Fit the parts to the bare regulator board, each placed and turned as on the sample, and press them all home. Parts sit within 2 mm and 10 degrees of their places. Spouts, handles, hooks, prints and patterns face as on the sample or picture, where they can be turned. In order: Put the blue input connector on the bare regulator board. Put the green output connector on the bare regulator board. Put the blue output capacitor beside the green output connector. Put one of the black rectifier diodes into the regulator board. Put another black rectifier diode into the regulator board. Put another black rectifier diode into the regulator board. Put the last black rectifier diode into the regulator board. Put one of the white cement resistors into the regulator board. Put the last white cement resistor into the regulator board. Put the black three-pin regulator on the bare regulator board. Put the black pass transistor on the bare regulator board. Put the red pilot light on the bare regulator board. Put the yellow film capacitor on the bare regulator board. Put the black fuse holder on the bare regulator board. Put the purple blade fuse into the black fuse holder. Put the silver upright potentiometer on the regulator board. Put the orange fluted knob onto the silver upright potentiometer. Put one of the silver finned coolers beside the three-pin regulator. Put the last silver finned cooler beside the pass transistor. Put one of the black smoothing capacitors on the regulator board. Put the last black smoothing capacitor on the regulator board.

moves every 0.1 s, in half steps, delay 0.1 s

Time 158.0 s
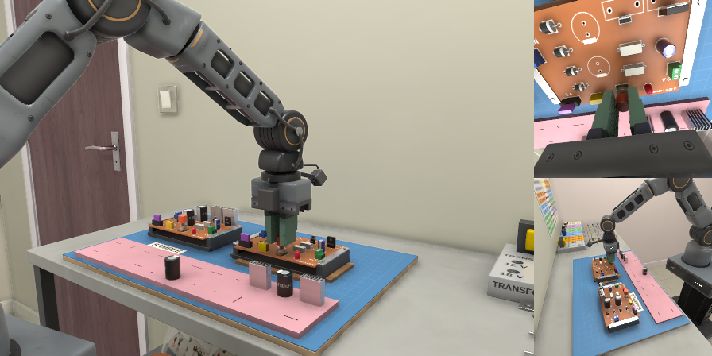C510 R507560429501600500580499440017e450467383

R500496500500500500510
R500496500500500500506
hold
hold
hold
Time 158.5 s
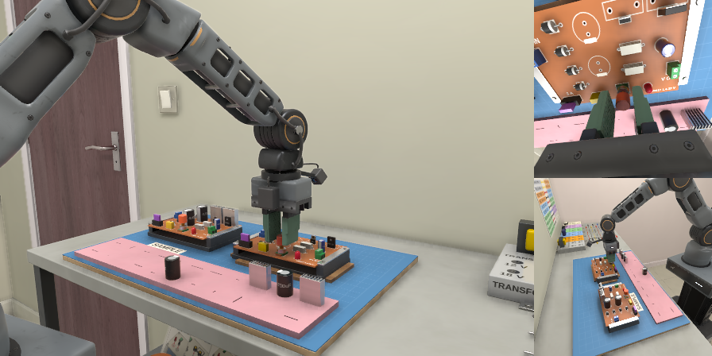C510 R507559429501600500580499440027e450466383

hold
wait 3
R500490500
R500482498500502500500
R503476494500508500500
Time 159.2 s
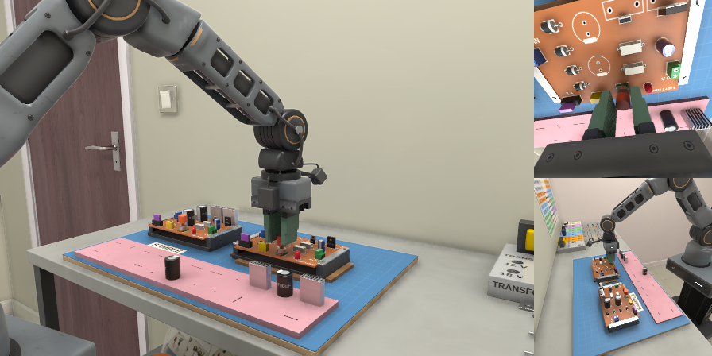C510 R507559429500600500580499440023e450466383

R504480484500518500500
R509488469500538500500
R513496453500558500500
R516500441500574500500
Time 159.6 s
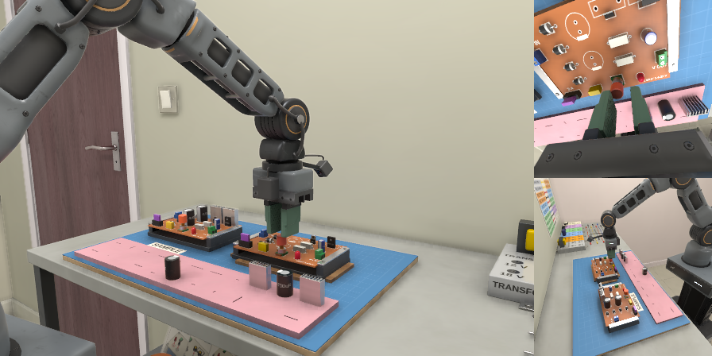C510 R508555426501600500571499429023e449464380

R516500435500580500500
R519500431500584500500
R519500431500584500500
R519502431498584500500
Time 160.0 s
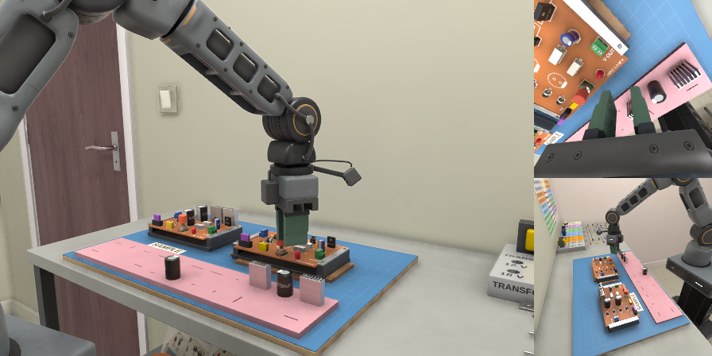C510 R511555413501600500522500403023e449462374

R516506433498582500500
R518514437500578500500
R516524443500570500500
R510526459500552500500
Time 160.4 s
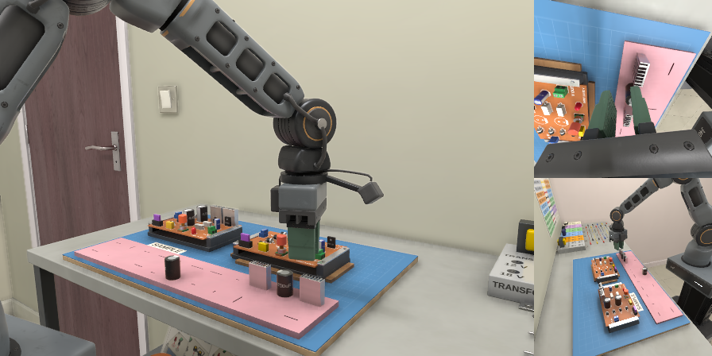C510 R515556399500600500464500407023e450460369

R506520475500532500500
R503510488500516500500
hold
hold
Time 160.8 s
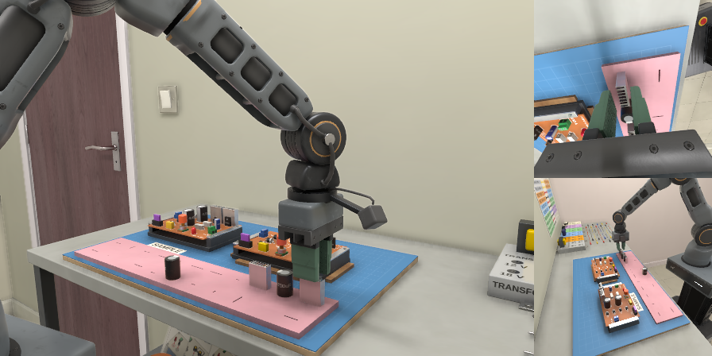C510 R516560393500600500440500420023e452461367

hold
R500508500
R500516500500500500496
R500520500
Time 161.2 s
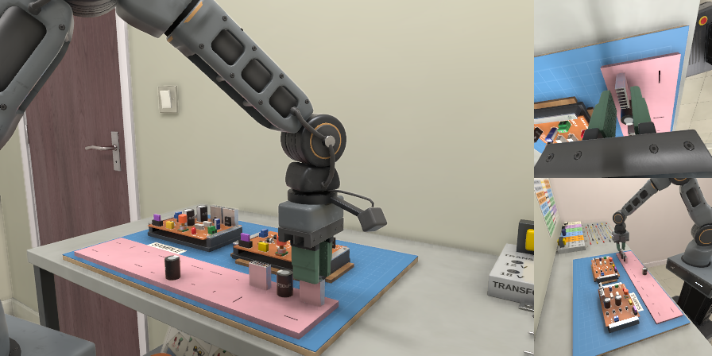C510 R516561392500600500440500420023e452461367

R500518500
R500512500
R500508500
hold
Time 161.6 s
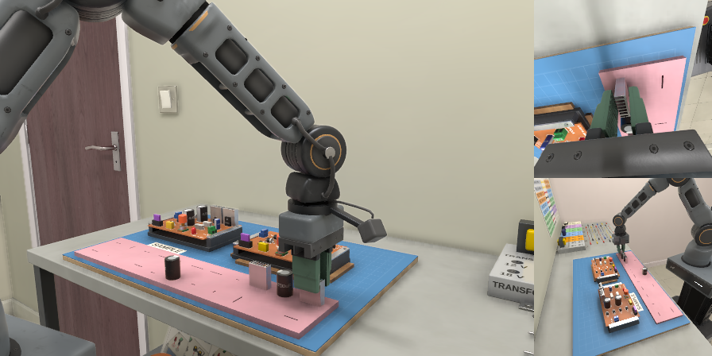C510 R516564393500600500440500420019e454462368

hold
R500500500498500500482
hold
R500500500500500500500
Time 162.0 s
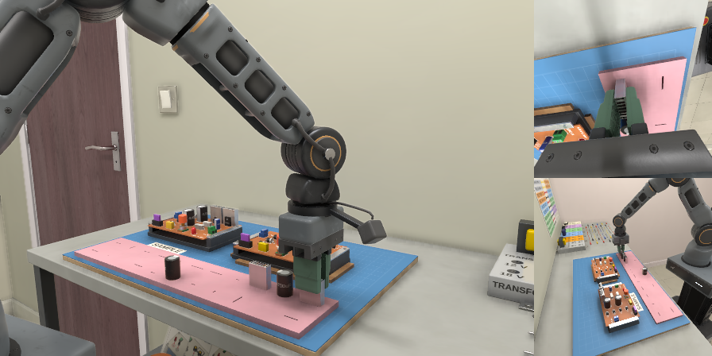C510 R516565392500600499440499420012e454463368

hold
R500500500
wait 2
R500490500
R500478500
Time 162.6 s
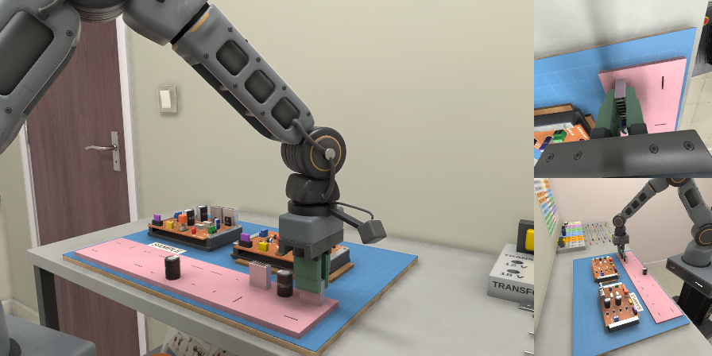C510 R516565392500600499440500420011e454463368

R500456502
R501442508
R505436531
R508442559
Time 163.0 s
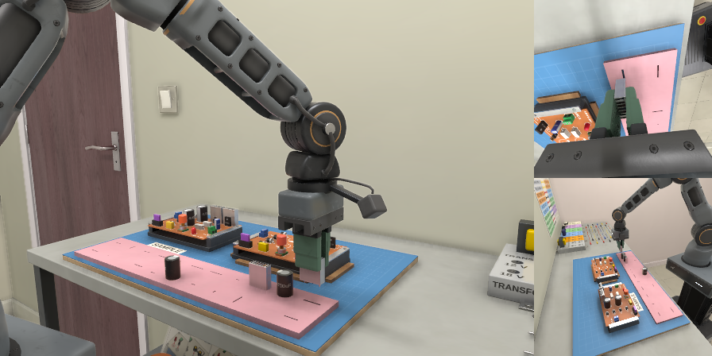C510 R516555394501600499439500420011e450460367

R515460596
R518480622
R521494639
R521502641
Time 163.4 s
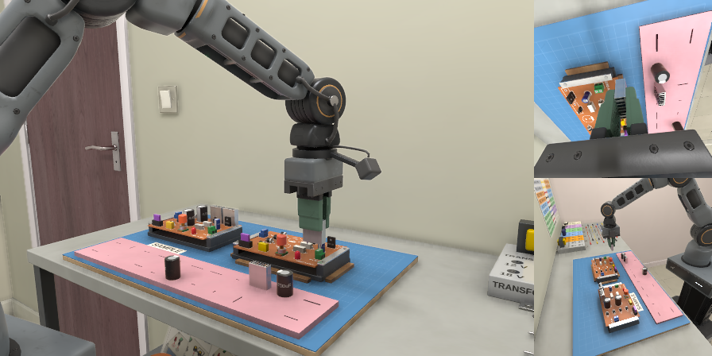C510 R520548415500600499439499420011e452463374

R519512632
R517526618
R512536586
R507542553
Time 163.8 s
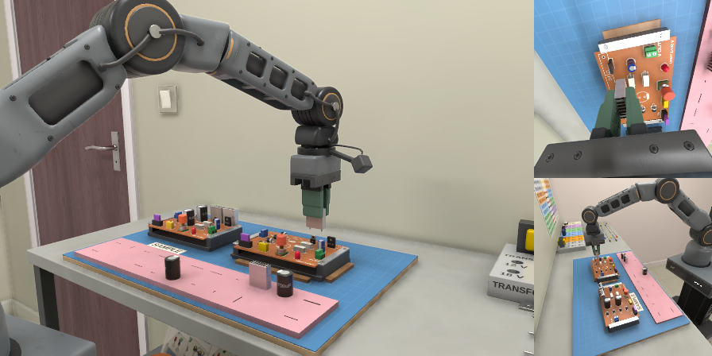C510 R524551441500600499439499420011e459477389

R504536524
R501524506
R502510500
hold
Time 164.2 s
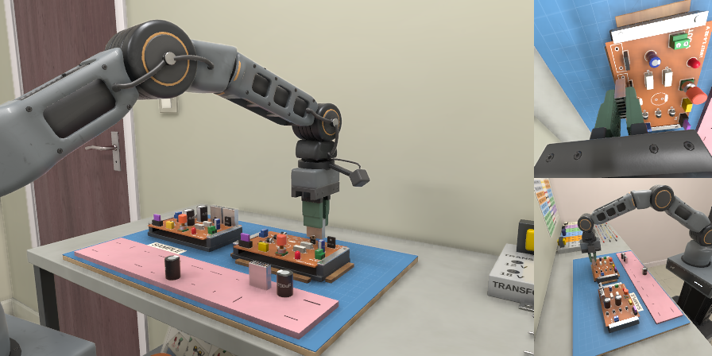C510 R524557445500600499439500420011e461484393

hold
hold
R498500496
hold
R498500496
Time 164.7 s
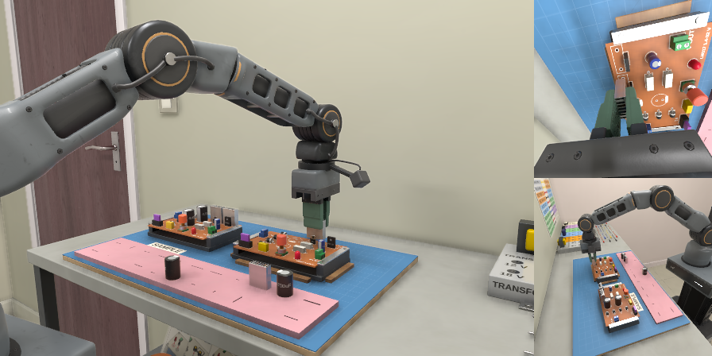C510 R525557445500600499439500420011e462484393

R498502498
R500506500
R500508500
R500514500
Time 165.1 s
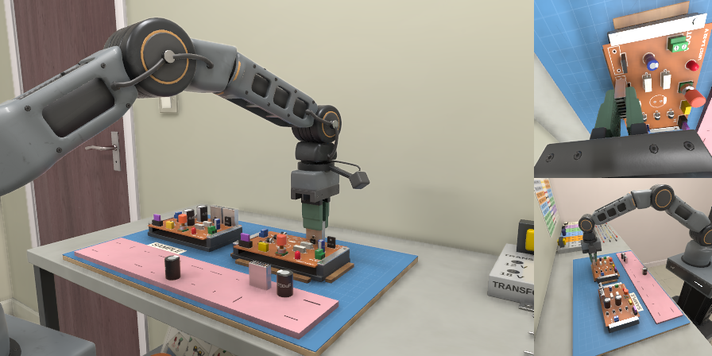C510 R524558445500600499439500420011e461484393

R498518498
R498522498
R498530498
R498532498
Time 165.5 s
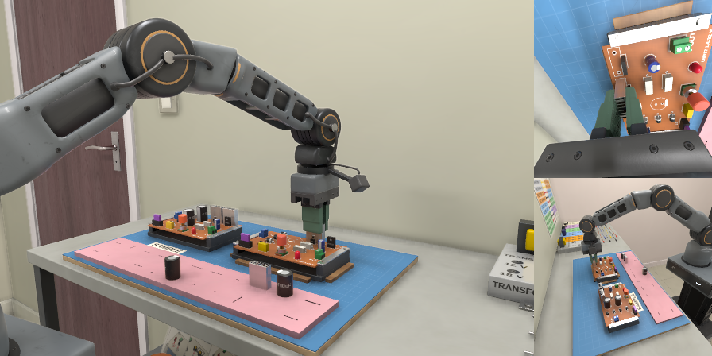C510 R524559445501600500439501420011e462484393

hold
hold
R500516500
R500504500
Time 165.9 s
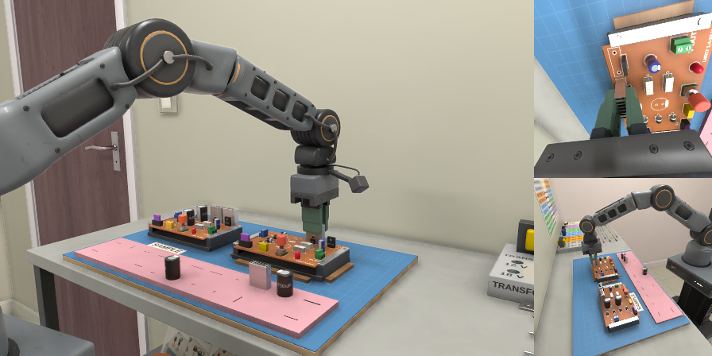C510 R524559445501600500439501420011e462484393

R500500500
R500496500
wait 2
R500496500500500500510
R500496500500500500505
